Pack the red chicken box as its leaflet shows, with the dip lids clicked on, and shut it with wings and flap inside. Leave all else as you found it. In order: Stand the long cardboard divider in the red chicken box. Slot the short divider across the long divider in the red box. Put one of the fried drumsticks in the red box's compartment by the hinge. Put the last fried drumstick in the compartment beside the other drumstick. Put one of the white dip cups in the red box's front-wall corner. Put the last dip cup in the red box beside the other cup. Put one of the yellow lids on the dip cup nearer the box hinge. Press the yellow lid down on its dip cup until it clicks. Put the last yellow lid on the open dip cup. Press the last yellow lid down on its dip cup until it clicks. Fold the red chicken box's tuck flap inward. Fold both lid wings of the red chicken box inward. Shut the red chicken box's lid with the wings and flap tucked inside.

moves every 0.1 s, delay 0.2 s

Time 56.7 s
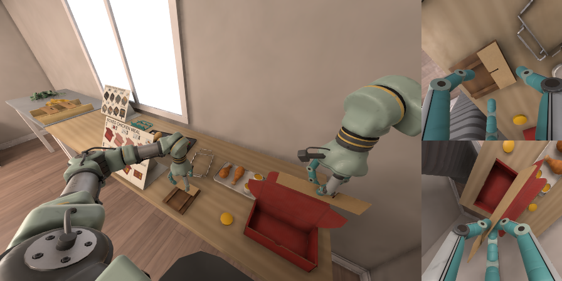C535 R574584314500600500550500586001t500491646i507505645m495505646e617527259 L465646368500600500552500586079t500558646i536479647m463479647e405584331 E530535

Lt500503500i495503500m505503500
Li495503500m505502500
Li495503500m505503500
Li496503500m505503500
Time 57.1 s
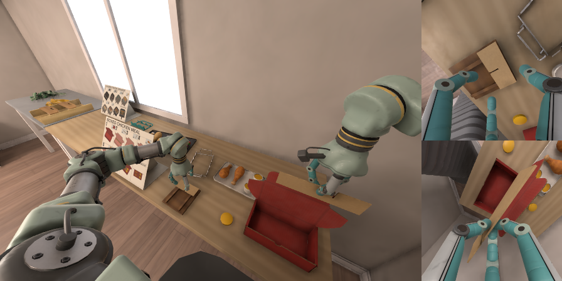C535 R574584314500600500550500586001t500491646i507505645m495505646e617527259 L465646368500600500552500586074t500563646i531482647m468482647e405584331 E530535

Lm504503500
hold
hold
Lm501500500
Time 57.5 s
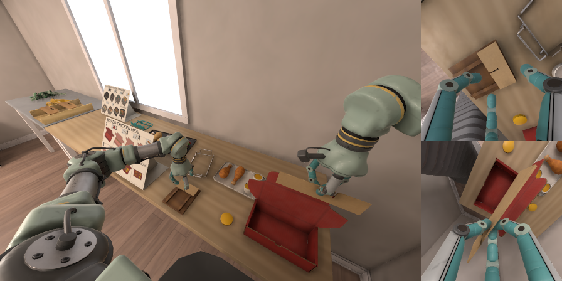C535 R574584314500600500550500586001t500491646i507505645m495505646e617527259 L465646368500600500552500586067t500565647i526485647m474485647e405584331 E530535

L500502498t500501500
L500507498
L500517497500499500500
L500526497
L499530496
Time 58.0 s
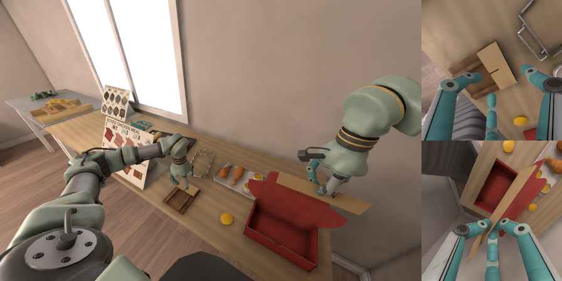C535 R574584314500600500550500586001t500491646i507505645m495505646e617527259 L465647368500600500552500586065t500565647i525486647m475486647e405584331 E530535

L499528496
L499521497
L500513498
L500507499
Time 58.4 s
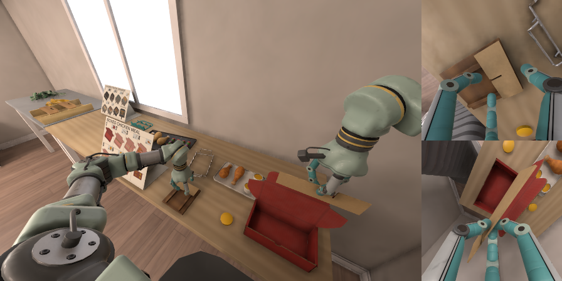C535 R574584314500600500550500586001t500491646i507505645m495505646e617527258 L465657367500600500551500586065t500565647i525486647m475486647e406588330 E530535

hold
hold
hold
hold
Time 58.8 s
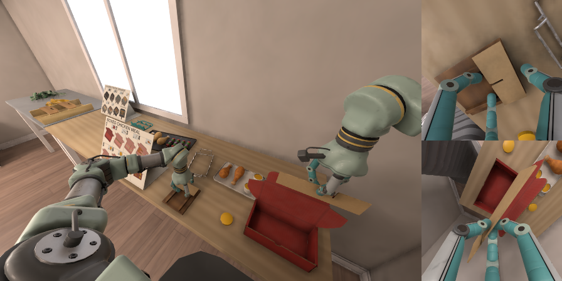C535 R574584314500600500550500586001t500491646i507505645m495505646e617527259 L465660367500600500551500586065t500565647i525486647m475486647e406590329 E530535

Lt500493501i498501501m502501501
hold
Lt500493501i498501500m502501500
Lt500493500i496502499m503502499
Lt500493500m503502499
Lt500493500
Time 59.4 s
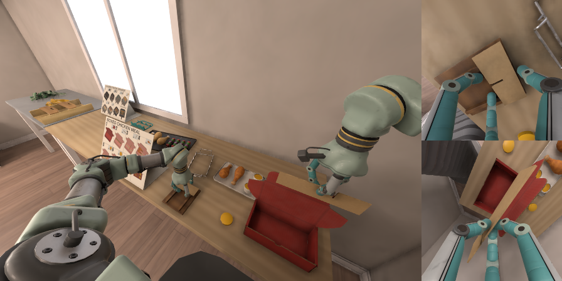C535 R574584314500600500550500586001t500491646i507505645m495505646e617527259 L465660367500600500551500586059t500559648i524487648m477487648e406590329 E530535

Lt500493500i497501500m502501500
Lt500493500i497502500m502501500
Lt500493499m502502500
Lt500492500i497504499
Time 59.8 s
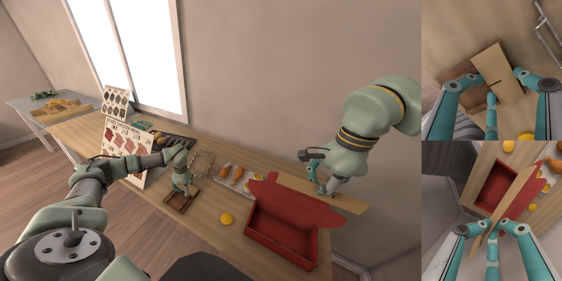C535 R574584314500600500550500586001t500491646i507505645m495505646e617527259 L465660367500600500551500586050t500551648i520488647m479488647e406590329 E530535

Li497505498m502504499
Lt500493500m502505499
hold
Li499504499
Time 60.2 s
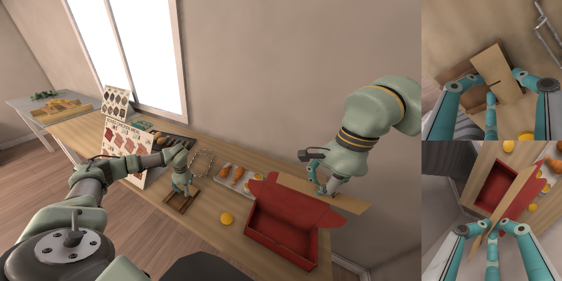C535 R574584314500600500550500586001t500491646i507505645m495505646e617527259 L465660368500600500551500586048t500549648i519487648m480487648e406590329 E530535

R500503499 L501498498
R499510500 L501496498
R496524502 L501491498
R494540504 L500485499
R491555505 L500476499
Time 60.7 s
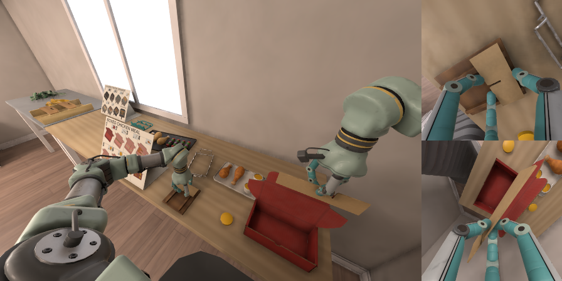C535 R574585314500600500550500586001t500491646i507505645m495505646e617528259 L465660367500600500551500586048t500549648i519487647m480487648e406590329 E530535

R490566507501500500500 L500466499
R489571507 L501456498500500499500
R489574508 L503448498500500496500
R489573507 L507446497500500491500
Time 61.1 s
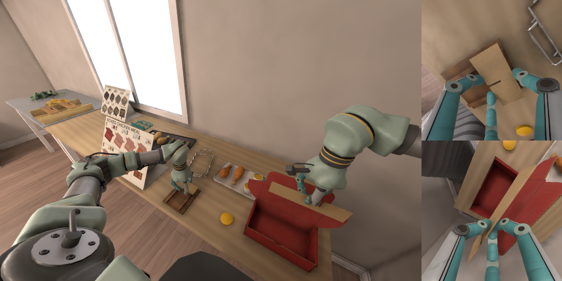C535 R571600317500600500550500586001t500491646i507505645m495505646e617537263 L465654367500600500551500586048t500549648i519487647m480487648e405587330 E530535

R491572506 L512447497500500484500
R493569504 L519452496499500477500
R496565502 L525456495500500471500
R498557500 L528461495500500468500e484505485
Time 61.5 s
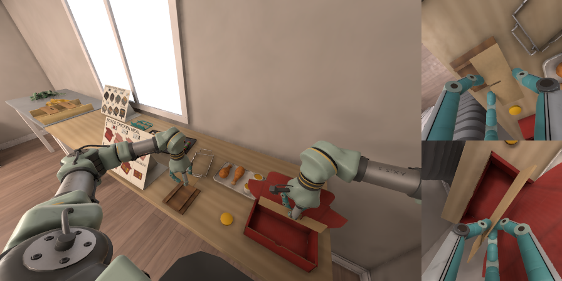C535 R568624319500600500550500586001t500491646i507505645m495505646e615552269 L467637367508600500551496586048t500549648i519487647m480487648e402580330 E530535

R500548499 L529465495500500468500e486508485
R500536498 L526472495500500472500
R501524498 L521479496500500479500
R500513498 L514487497500500486500
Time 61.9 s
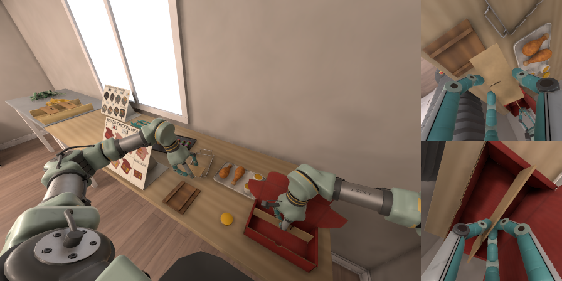C535 R567644320500600500550500586001t500491646i507505645m495505646e613565271 L476624366540592500547479586048t500549648i519487647m480487648e396580325 E530535

L508492498
hold
L501498498
hold
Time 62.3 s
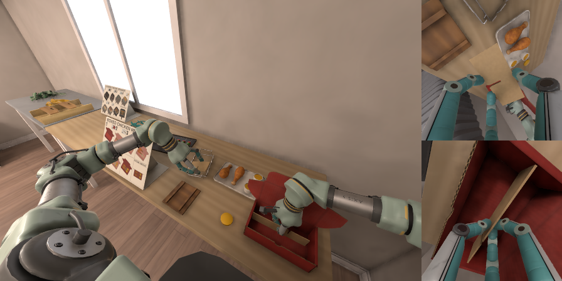C535 R567651320500600501550500586001t500491646i507505645m495505646e612570271 L482619366557582500542471586048t500549648i519487647m480487648e394582322 E530535

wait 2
R501499499
R501500499
hold
R501502498499501501500
R501503497
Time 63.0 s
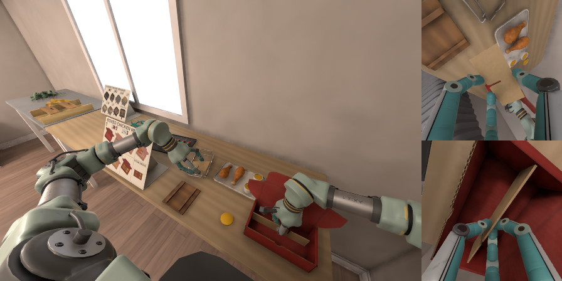C535 R567651320500600501550499586001t500491646i507505645m495505646e612570271 L483619366557582500542471586048t500549648i519487647m480487648e394582322 E530535

R501505497498501501500
R501505497498500501500
R501505498498500501500
R501505498
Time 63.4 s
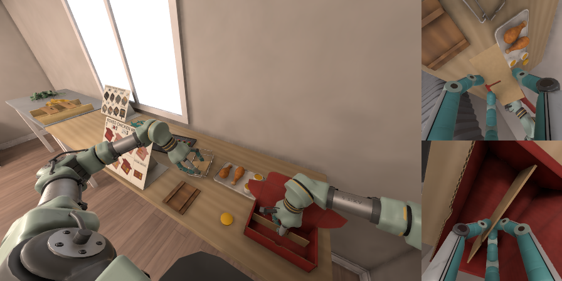C535 R567653320499600499551501586001t500491646i507505645m495505646e612571271 L483619366557582500542471586048t500549648i519487647m480487648e394582322 E530535

R501504498
R501503498
hold
hold
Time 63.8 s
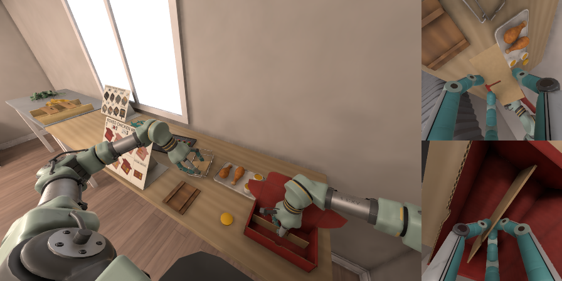C535 R567655320498600498551503586001t500491646i507505645m495505646e612572271 L483619366557582500542471586048t500549648i519487647m480487648e394582322 E530535

hold
hold
hold
R500500498
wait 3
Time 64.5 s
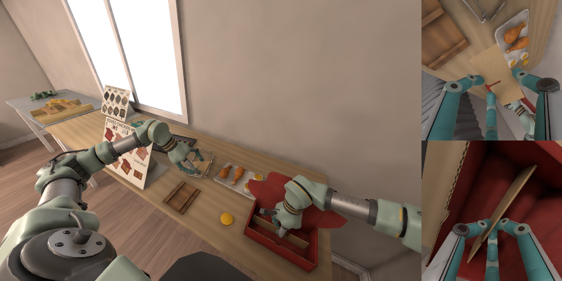C535 R568655320498600498551503586001t500491646i507505645m495505646e612573271 L483619366557582500542471586048t500549648i519487647m480487648e394582322 E530535

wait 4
R500500499
hold
hold
hold
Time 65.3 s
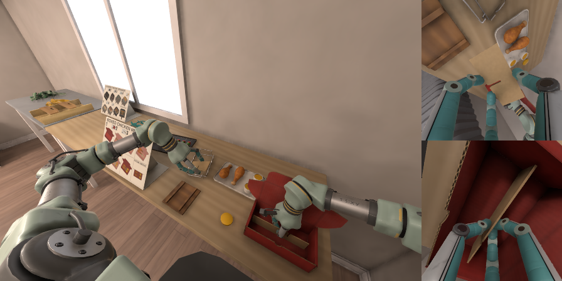C535 R568656320498600498551503586001t500491646i507505645m495505646e612573271 L483619366557582500542471586048t500549648i519487647m480487648e394582322 E530535

Rt500496499i503502500m497502500
hold
Rt500496499m497502500
Rt500496500i503502500m497501500
Rt500495501i503501500m497501500
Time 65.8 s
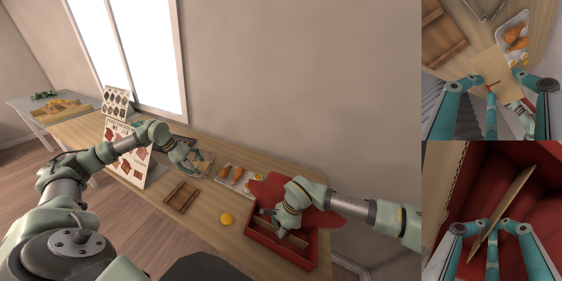C535 R567656320498600498551503586006t500488645i509507645m493506646e612573271 L483619366557582500542471586048t500549648i519487647m480487648e394582322 E530535

Ri505502501m496501500
Ri505502502m496501500
Rm496501500
Rm495502501
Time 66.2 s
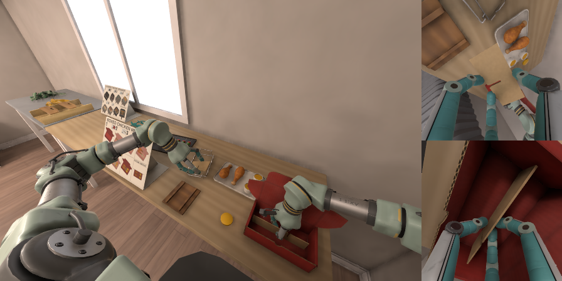C535 R567656320498600498551503586015t500483646i513508645m489508646e612573271 L483619366557582500542471586048t500549648i519487647m480487648e394582322 E530535

hold
Ri501500500
hold
hold
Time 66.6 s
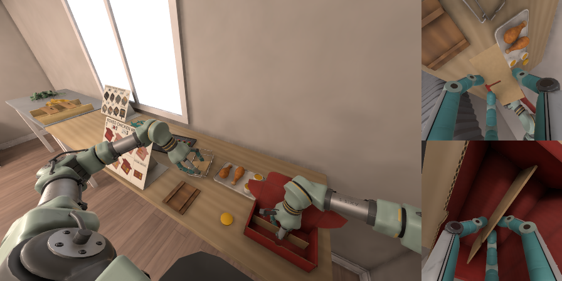C535 R567656320498600498551503586021t500482646i516510646m484510647e612573271 L483619366557582500542471586048t500549648i519487647m480487648e394582322 E530535

R501497499
R501495499
R501490499
R501486499
R500483499
R500484499
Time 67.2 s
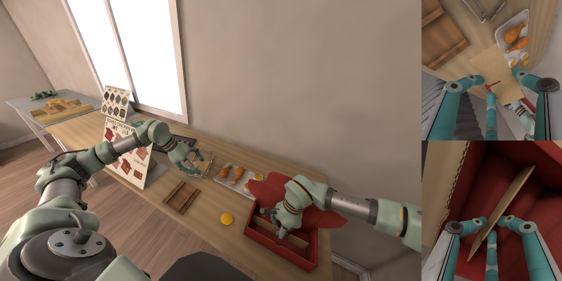C535 R568654320498600498551503586021t500482646i516510646m484510647e612572271 L483619366557582500542471586048t500549648i519487647m480487648e394582322 E530535

R500488498
hold
hold
hold
